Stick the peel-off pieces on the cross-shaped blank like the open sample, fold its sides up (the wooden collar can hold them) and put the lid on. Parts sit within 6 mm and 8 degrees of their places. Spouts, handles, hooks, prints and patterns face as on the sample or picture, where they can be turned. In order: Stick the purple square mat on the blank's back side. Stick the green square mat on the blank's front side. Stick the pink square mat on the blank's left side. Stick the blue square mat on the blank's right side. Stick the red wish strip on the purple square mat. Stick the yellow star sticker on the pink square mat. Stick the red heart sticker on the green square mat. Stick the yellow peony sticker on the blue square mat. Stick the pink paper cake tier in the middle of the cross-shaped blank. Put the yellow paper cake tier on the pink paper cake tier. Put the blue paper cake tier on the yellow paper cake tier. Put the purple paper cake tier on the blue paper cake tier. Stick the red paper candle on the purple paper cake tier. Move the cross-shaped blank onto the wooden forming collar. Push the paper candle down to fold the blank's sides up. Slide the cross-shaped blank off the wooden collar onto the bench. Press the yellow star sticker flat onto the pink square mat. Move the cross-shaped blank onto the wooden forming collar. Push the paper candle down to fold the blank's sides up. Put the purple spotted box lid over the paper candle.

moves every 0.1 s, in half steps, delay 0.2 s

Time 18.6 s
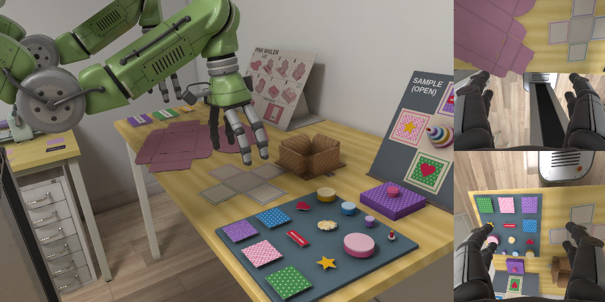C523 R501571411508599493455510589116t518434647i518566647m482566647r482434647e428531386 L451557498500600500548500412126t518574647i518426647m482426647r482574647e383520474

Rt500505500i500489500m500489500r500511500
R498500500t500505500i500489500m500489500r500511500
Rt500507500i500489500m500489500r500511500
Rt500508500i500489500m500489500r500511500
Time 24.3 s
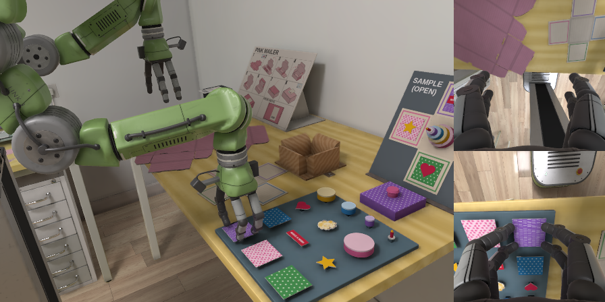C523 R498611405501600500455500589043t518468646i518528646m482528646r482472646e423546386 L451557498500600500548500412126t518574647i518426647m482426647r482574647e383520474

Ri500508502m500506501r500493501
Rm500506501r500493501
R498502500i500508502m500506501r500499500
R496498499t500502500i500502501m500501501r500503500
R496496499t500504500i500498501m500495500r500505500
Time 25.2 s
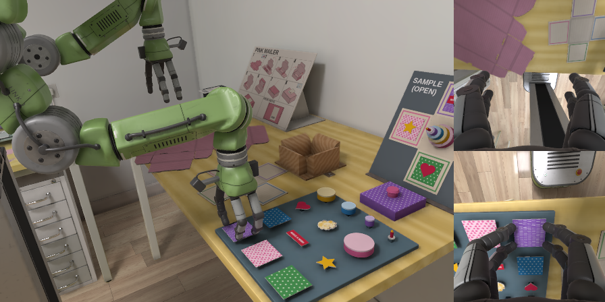C523 R498610405500600500455500589040t518472646i518528647m482530647r482470647e423546386 L451557498500600500548500412126t518574647i518426647m482426647r482574647e383520474

Rt500503500i500494499m500494499r500505499
Rt500503499r500504499
Rt500499501i500503501m500501501r500499501
hold
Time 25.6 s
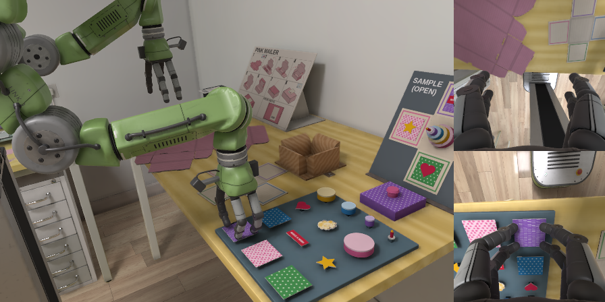C523 R498610405500600500455500589031t518476646i518523646m482524646r482476646e423546386 L451557498500600500548500412126t518574647i518426647m482426647r482574647e383520474

Rt500498501
R498498500r500499500
R498494500i500501500m500501500
R498490500t500498500i500502500m500502500r500498500
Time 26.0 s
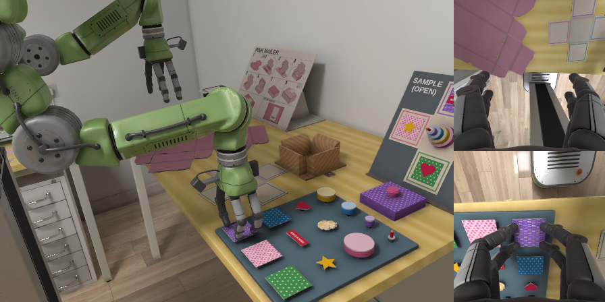C523 R498610405500600500455500589035t518474647i518526647m482525647r482475647e423546386 L451557498500600500548500412126t518574647i518426647m482426647r482574647e383520474

R500488500t500493500i500507500m500508500r500492500
R498490500t500491500i500509500m500509500r500491500
hold
R498498500
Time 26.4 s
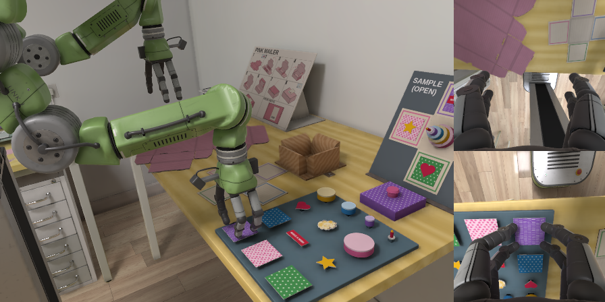C523 R498609405501600500455500589040t518472647i518528647m482527647r482473647e423546386 L451557498500600500548500412126t518574647i518426647m482426647r482574647e383520474

hold
hold
hold
R498504500t500502500i500498500m500498500r500502500
R496508499t500505499i500494499m500494499r500506499
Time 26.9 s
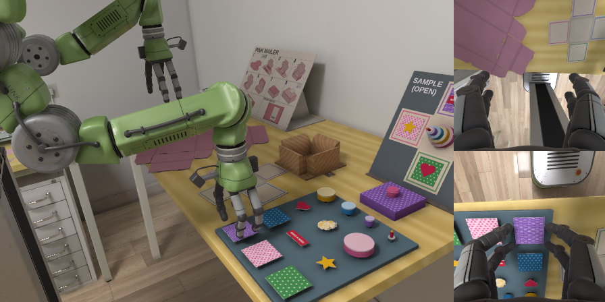C523 R498608405500600500455500589054t518465647i518535647m482535647r482465647e423546385 L451557498500600500548500412126t518574647i518426647m482426647r482574647e383520474

R496508499t500503500i500498500m500497500r500502500
R498506500t500503499i500496499m500496499r500504499
R498504500t500500501i500500501m500501500r500500501
Rt500499500i500500501
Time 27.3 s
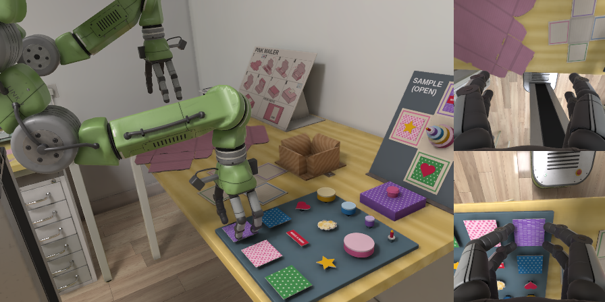C523 R498610405500600500455500589047t518469647i518532647m482531647r482469646e423546385 L451557498500600500548500412126t518574647i518426647m482426647r482574647e383520474

R498502500t500499500i500501500
R500506500
hold
hold
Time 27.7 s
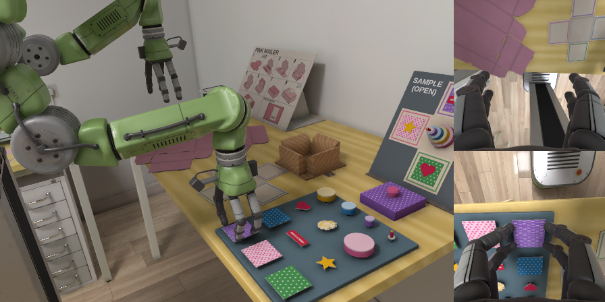C523 R498611405500600500455500589047t518468646i518531647m482531646r482469647e423546385 L451557498500600500548500412126t518574647i518426647m482426647r482574647e383520474

hold
R498500498r500500499
R498502498
R498502500
Rr500499500
hold
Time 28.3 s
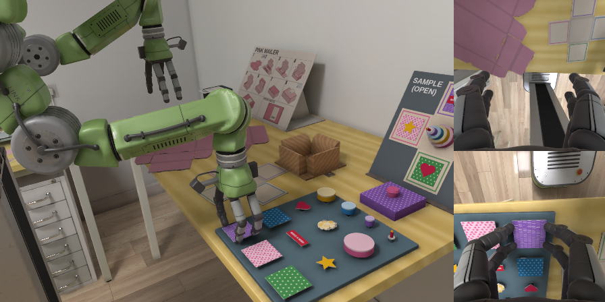C523 R498611405501600500455500589047t518468646i518532646m482532646r482469646e423546385 L451557498500600500548500412126t518574647i518426647m482426647r482574647e383520474

hold
hold
R498502500
Rt500501500
Ri500500501r500500501
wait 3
Rt500503500i500497500m500498500r500503500
Rt500505500i500495500m500495500r500505500
hold
Rt500501500i500498499m500499500r500502499
Rt500503499i500493498m500495499r500506498
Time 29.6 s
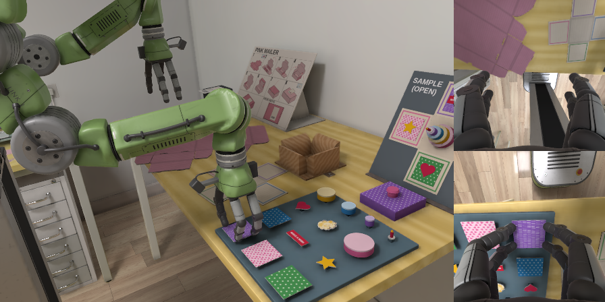C523 R498611405501600500455500589043t518472646i518531647m482530646r482469647e423546385 L451557498500600500548500412126t518574647i518426647m482426647r482574647e383520474

Rr500506499
R500502498
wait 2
R501502496 L508500513500498500500
R501502494 L519500532500494500500
L534498550500492500500
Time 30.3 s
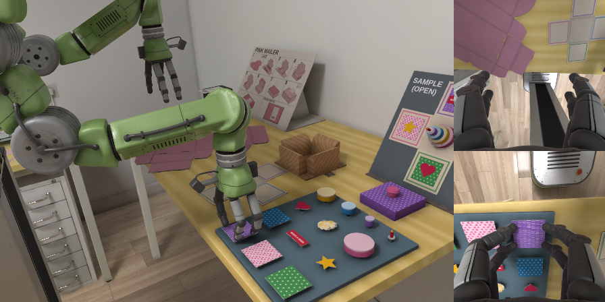C523 R498611405501600500455500590040t518473646i518529646m482529647r482470647e423546385 L451557499500600500548500412126t518574647i518426647m482426647r482574647e384520474

R501502494 L544498564500488500500
R501498494 L547498573500486500500
R501494496 L548498575502488498500
R500480498 L548498575502488498500
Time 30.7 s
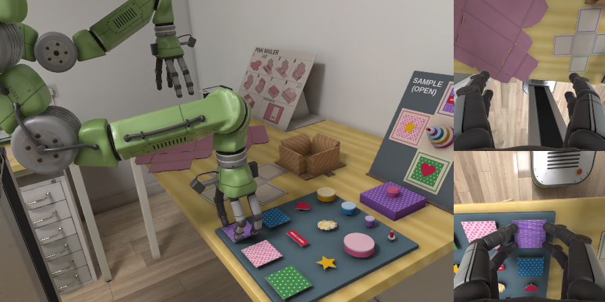C523 R498611404501600500455500590040t518474646i518530646m482530647r482471647e423546386 L460557512499600499555500417126t518574647i518426647m482426647r482574647e395519480

R501464504 L548498575502486498500
R508452528500498500500 L546498575502486498500
R513452555500496500500 L546498577502488498500e557484548
R521466581500496500500e524492504 L546498577502488498500e551470547
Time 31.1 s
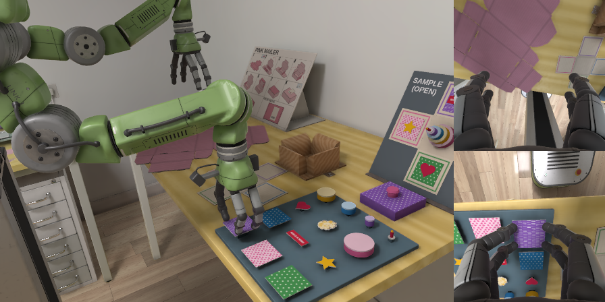C523 R499604406501600500455500589040t518473646i518529646m482529647r482471647e424545386 L471557528499600500563500422126t518574647i518426647m482426647r482574647e409518489

R527482596500494500500e563502523 L546500575502486498500e551468549
R528494600500494502500 L542502566500488498500
R530496600502494502500 L537498557501490496500
R529498602502494500500 L528496541503492496500
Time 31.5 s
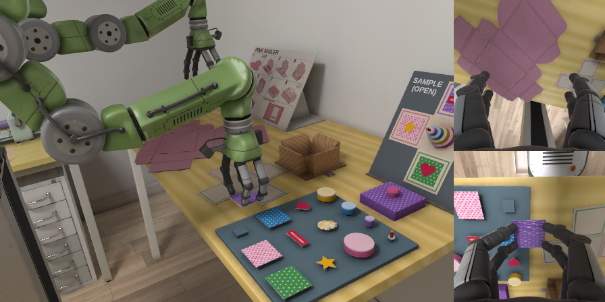C523 R504600423501600499452501588040t518473646i518529646m482529647r482471647e432544388 L479557542499600499569501428126t518574647i518426647m482426647r482574647e418513497

R528498602502494500500 L516498525
R528498600502494500500 L504498511502498498500
R528498600502494498500
R530498600502494498500
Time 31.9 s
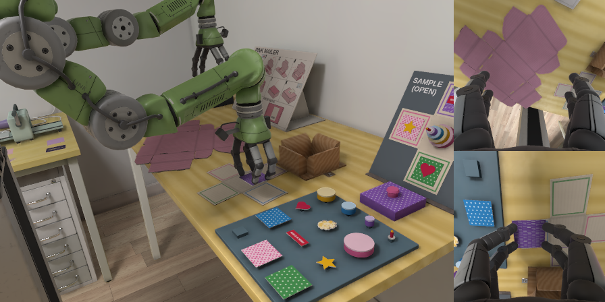C523 R511600448500600499448501585040t518473646i518529646m482529647r482471647e450543401 L485557550500600500572500431126t518574647i518426647m482426647r482574647e424510505

R530500600502494498500
R529508596502494500500
R526518589
R521530566502496498500
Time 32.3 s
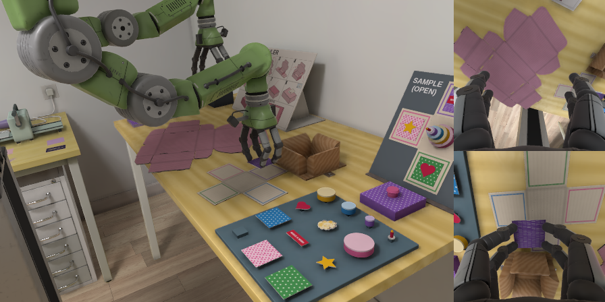C523 R517600469500600499444501583040t518473646i518529646m482529647r482471647e461538416 L485557550500600500573500431126t518574647i518426647m482426647r482574647e424511504

R513540541502496498500 L498498498
R505536517
R500526502
R499516496
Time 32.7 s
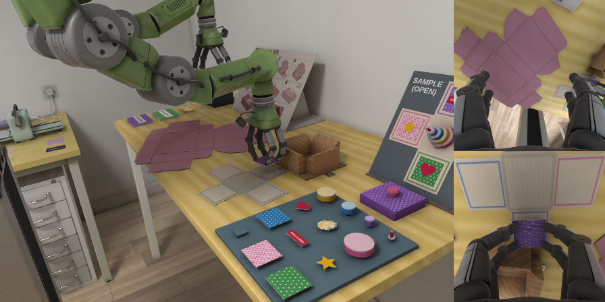C523 R520608480500600499442501581040t518473646i518529646m482529647r482471647e467534425 L485557551500600500573500431126t518574647i518426647m482426647r482574647e424511504

hold
hold
hold
hold
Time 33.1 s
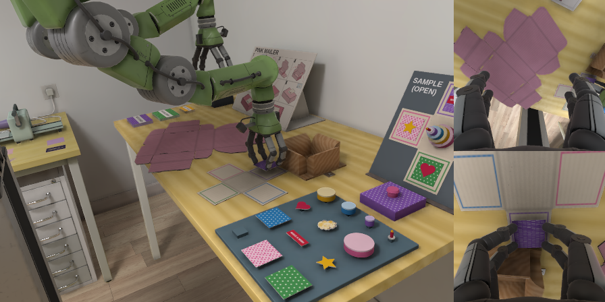C523 R520610480500600500442500581040t518473646i518529646m482529647r482471647e467534425 L485557550500600500573500431126t518574647i518426647m482426647r482574647e424511504

hold
R501498496 L497498495
hold
R499498496
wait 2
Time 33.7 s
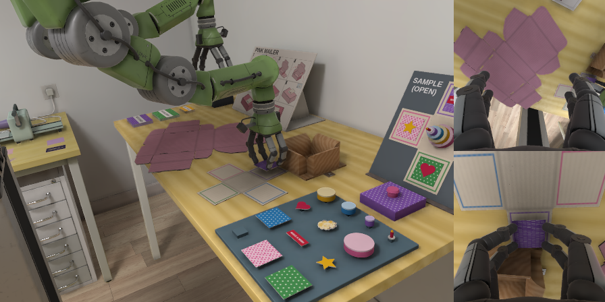C523 R521610480500600500442500581040t518473646i518529646m482529647r482471647e467534425 L484557550500600500573500431126t518574647i518426647m482426647r482574647e424511504

R498510498
R496520497
R496520497
R498516500
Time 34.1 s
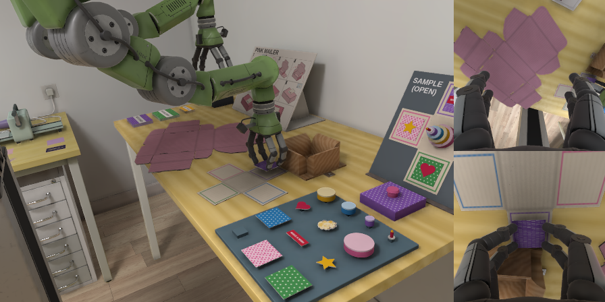C523 R520611480500600500442500581040t518473646i518529646m482529647r482471647e467534425 L484557550500600500573500431126t518574647i518426647m482426647r482574647e424511504

R498512500
R498510498t500502500i500494499
Rt500501500i500496499m500496499r500504499
R499500496t500498501i500499500m500499500r500501500
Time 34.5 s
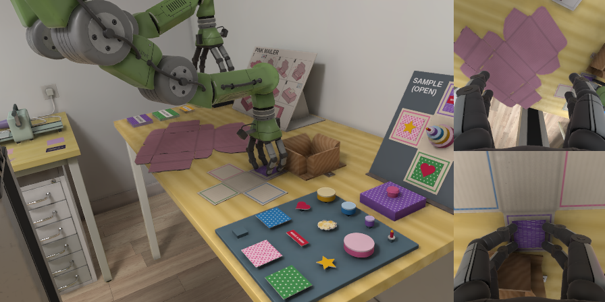C523 R520615480500600500442500581040t518473646i518529646m482529647r482471647e468534425 L484557550500600500573500431126t518574647i518426647m482426647r482574647e424511504

R498500498500502500500t500494500i500504500m500504500r500496500 L500498498
Rt500494500i500505500
Rm500505500r500495500
R499500496i500504500m500505500r500496500
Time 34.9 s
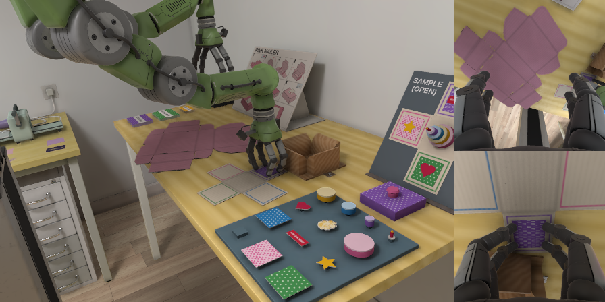C523 R520615480500600500443500582044t518470647i518530646m482530646r482470647e468534425 L485557550500600500573500431126t518574647i518426647m482426647r482574647e424511504

Rr500496500
hold
Ri500502501
hold
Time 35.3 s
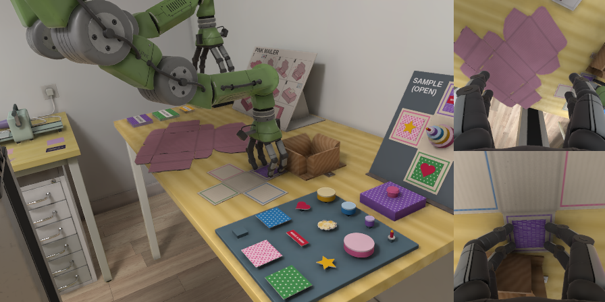C523 R520615480500600500443500582051t518467646i518534646m482535646r482466647e468534425 L485557550500600500573500431126t518574647i518426647m482426647r482574647e424511504

Rr500499500
Rm500499500r500501500
R498498498t500498500i500503500m500500501r500501500
R498484498
R497464493
R497442479i500500501m500500499
R497430457500502500500i500499500m500500499
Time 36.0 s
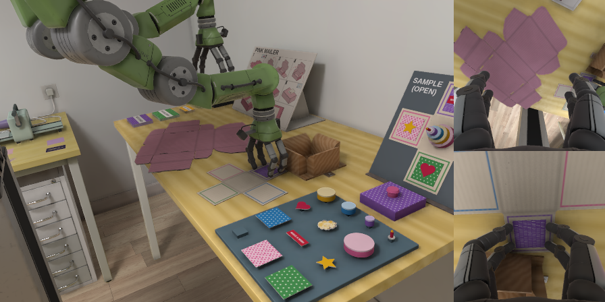C523 R520614480500600500443500582054t518466646i518536647m482535647r482465647e468534425 L485557550500600500573500431126t518574647i518426647m482426647r482574647e424511504

R498442429500504500500
R498462404500504500500
R498482392500504502500
R498494388500504502500
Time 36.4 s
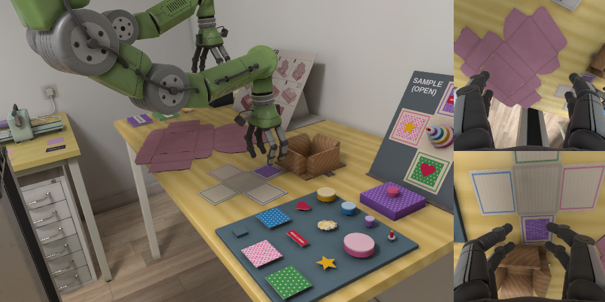C523 R520602471501600500444500583054t518465646i518536647m482535646r482465647e463537417 L484557550500600500573500431126t518574647i518426647m482426647r482574647e424511504

R498500388498504502500
R496500388498504500500
R496500388498504500500
R497500388498504500500
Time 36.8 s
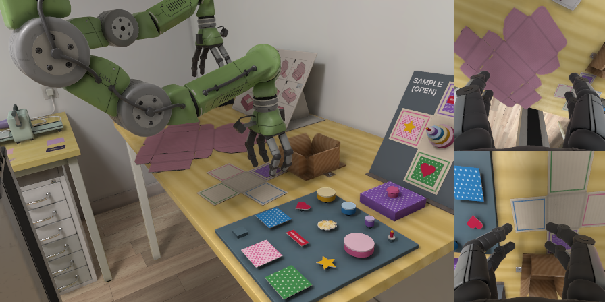C523 R520599449500600501446499584054t518465646i518535647m482535646r482465647e456542404 L485557550500600500573500431126t518574647i518426647m482426647r482574647e424511504

R496500390498504500500
R497500388498504500500
R497500388498504502500
R496500390498504502500
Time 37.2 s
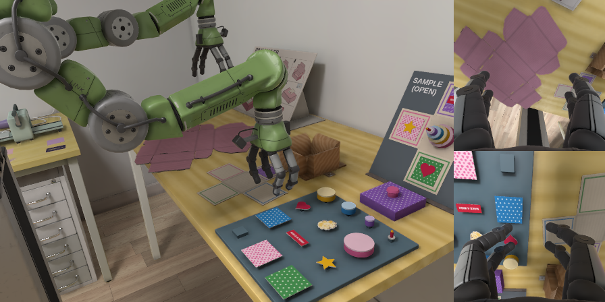C523 R519599422501600501449500586054t518465646i518535647m482535646r482465647e446544393 L485557550500600500573500431126t518574647i518426647m482426647r482574647e424511504

R496502390498504500500
R497500388498504500500
R497500388498504500500
R498500390498504500500
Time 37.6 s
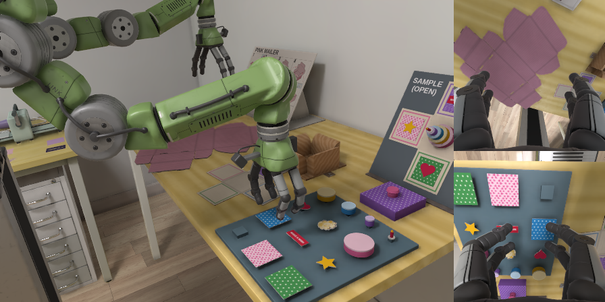C523 R518599402500600501451499587054t518465646i518535647m482535646r482465647e442544389 L485557550500600500573500431126t518574647i518426647m482426647r482574647e424511504

R498502392498504500500
R497504398498504500500
R496510414498504500500
R497516435
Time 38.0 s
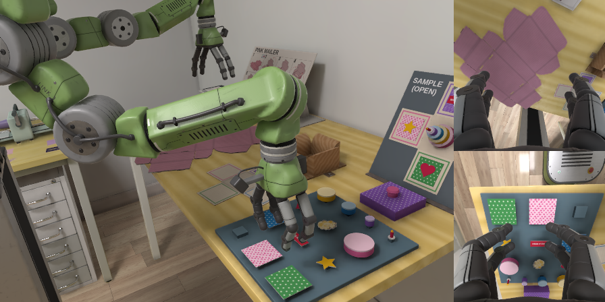C523 R518600376500600501454499589054t518465646i518535647m482535646r482465647e442544386 L485557550500600500573500431126t518574647i518426647m482426647r482574647e424511504

R498520463
R498522488
R498514498
R500504500
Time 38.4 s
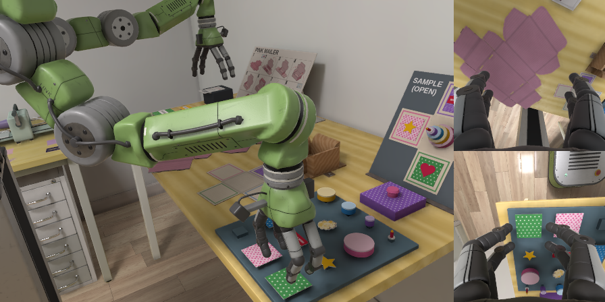C523 R518603365500600501455499589054t518465646i518535647m482535646r482465647e443544385 L485557550500600500573500431126t518574647i518426647m482426647r482574647e424511504

R498500500
hold
hold
hold
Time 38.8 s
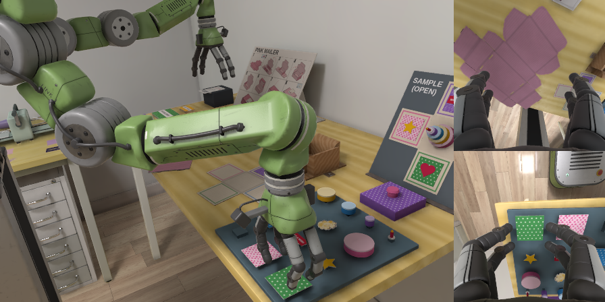C523 R518605365500600500455500589054t518465646i518535647m482535646r482465647e443545385 L485557550500600500573500431126t518574647i518426647m482426647r482574647e424511504

hold
hold
R498500502
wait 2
R498498500
hold
R498500500
R498510500
R498518502
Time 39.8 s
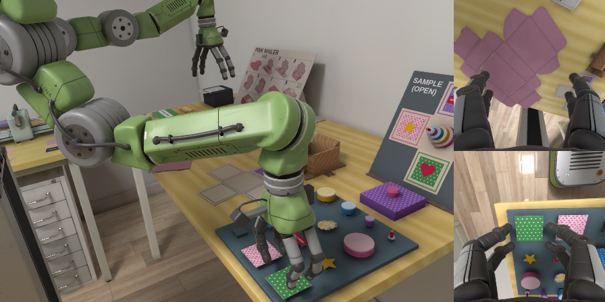C523 R518605365500600500455500589054t518465646i518535647m482535646r482465647e443545385 L485557550500600500573500431126t518574647i518426647m482426647r482574647e424511504

R498522502
R498520500
R498514498
R498508500
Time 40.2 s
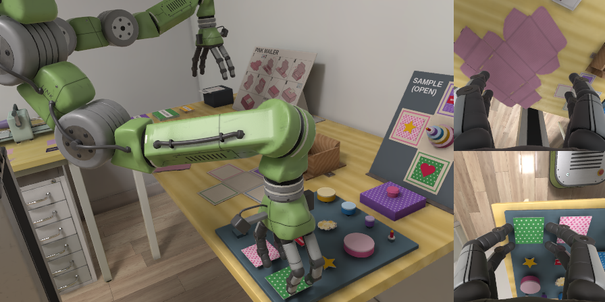C523 R517609366500600500455500589054t518465646i518535647m482535646r482465647e443546385 L485557550500600500573500431126t518574647i518426647m482426647r482574647e424511504

R498506500
hold
hold
Rt500502500i500497500m500498500r500503500
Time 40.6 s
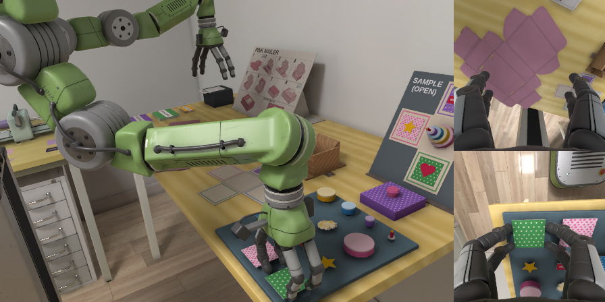C523 R518611365500600500455500589054t518465646i518535647m482535646r482465647e443546385 L485557550500600500573500431126t518574647i518426647m482426647r482574647e424511504

Rt500505500i500495500m500495500r500505500
Rr500505500
Rt500505500i500495500m500495500r500505500
Rt500505500i500495500m500495500r500505500
Ri500495500m500495500
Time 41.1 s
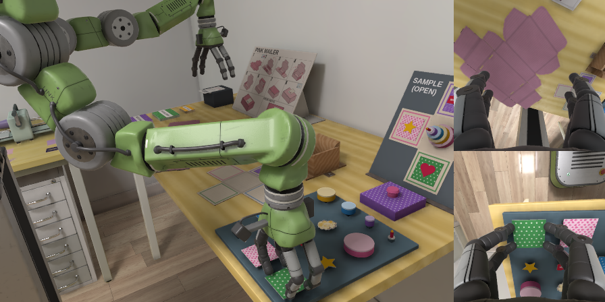C523 R518611365500600500455500589045t518470646i518531647m482531646r482469647e443546385 L485557550500600500573500431126t518574647i518426647m482426647r482574647e424511504

Ri500496499m500497499r500504499
Ri500495499m500496499r500506499
Rt500501499
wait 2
R500500498
R501500494
hold
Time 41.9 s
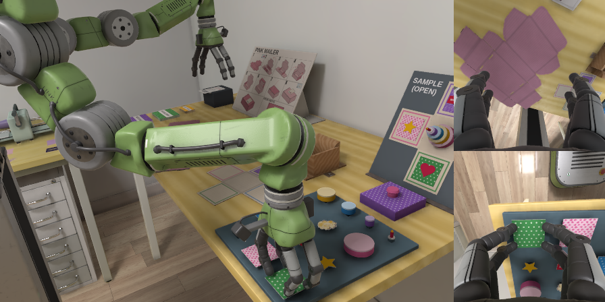C523 R518611365500600500455500589040t518473646i518529647m482529646r482470647e443546385 L485557550500600500573500431126t518574647i518426647m482426647r482574647e424511504

hold
R501498496
R501492496
R501476496
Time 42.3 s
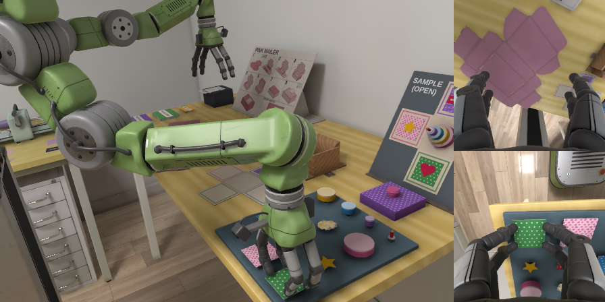C523 R518611365500600500455500589040t518474646i518530647m482530646r482471647e443546385 L485557550500600500573500431126t518574647i518426647m482426647r482574647e424511504

R497462504
R487452530
R476452561500496500500
R465466585500494500500
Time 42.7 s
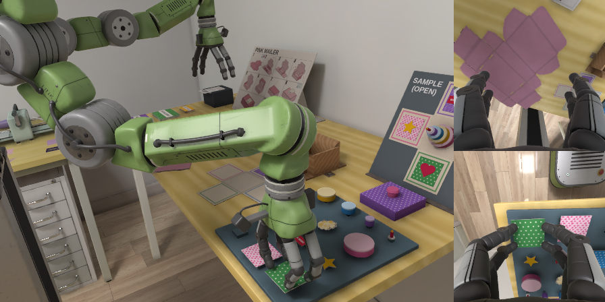C523 R517604367500600500455500589038t518474646i518528647m482529646r482470647e442545385 L485557550500600500573500431126t518574647i518426647m482426647r482574647e424511504

R461484599
R460494605502496500500
R460500605502494500500
R460502605502494500500
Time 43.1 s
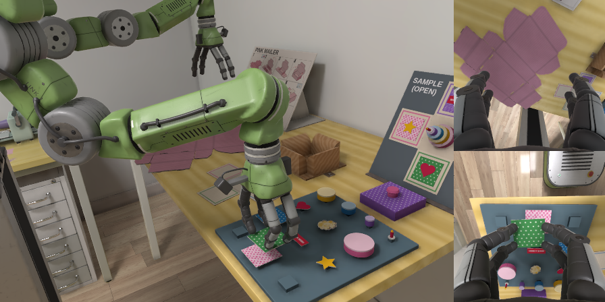C523 R511599384501600499453501588038t518474646i518528647m482529646r482470647e435544388 L484557550500600500573500431126t518574647i518426647m482426647r482574647e424511504

R460500605502494502500e483494493 Le502502500
R460500605
R460500605502496500500
R460500605502494500500
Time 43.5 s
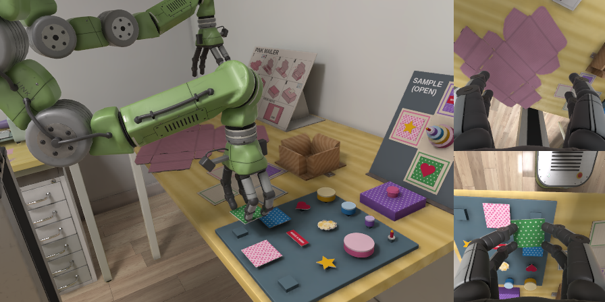C523 R501599409500600499449501586038t518474646i518528647m482529646r482470647e428544386 L485557550500600500573500431126t518574647i518426647m482426647r482574647e424511504

R460500605502494500500
R460500605504494501500
R460502605504494501500
R460508603
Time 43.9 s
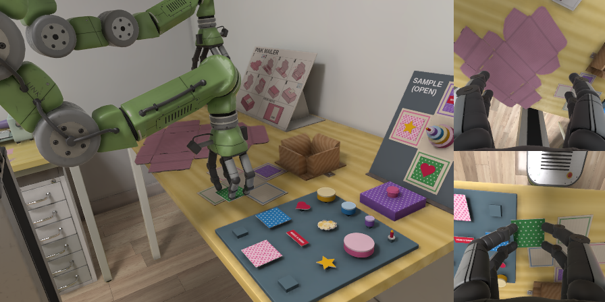C523 R494599429501600499446501584038t518474646i518528647m482529646r482470647e430545386 L485557550500600500573500431126t518574647i518426647m482426647r482574647e424511504

R464516595502496500500
R471530574502496500500
R482540550502496500500
R490538525
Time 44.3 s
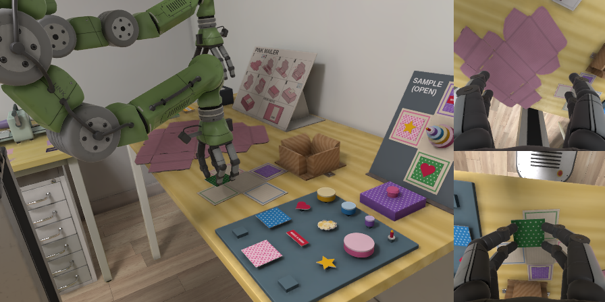C523 R486603451501600499443501582038t518474646i518528647m482529646r482470647e436546392 L485557550500600500573500431126t518574647i518426647m482426647r482574647e424511504

R497528508
R498516500
hold
hold
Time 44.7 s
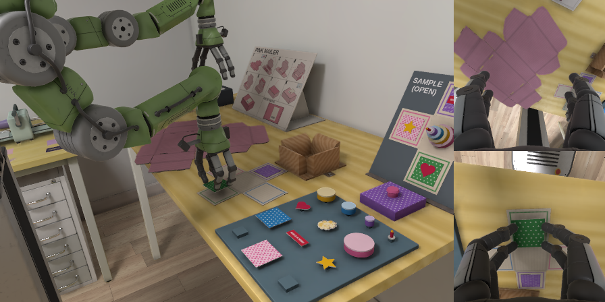C523 R485609454500600499442501581038t518474646i518528647m482529646r482470647e437547394 L485557550500600500573500431126t518574647i518426647m482426647r482574647e424511504

hold
R500510500500502500500
R500522502502506500500
R500522500
